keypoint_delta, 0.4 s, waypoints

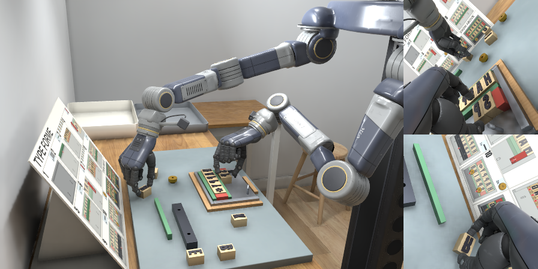R -143 471 863, 8 99 11, -55 14 -82, 17, tips 15 24 124, 15 69 125, 7 43 74, -10 40 66, -21 39 60. L 83 456 943, -19 94 -28, 94 26 24, 23, tips 14 -21 124, 14 -74 126, 6 -45 62, -10 -43 56, -22 -42 51. Base. Camera 518, 1 35 94, 100 -3 0

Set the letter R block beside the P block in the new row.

R501488500489502486507498514t501512497i502488497m500500496r500500496l501501496 L501480500502501501494499499t500501500i501500500m500501510r500502506l501503506 B500500500
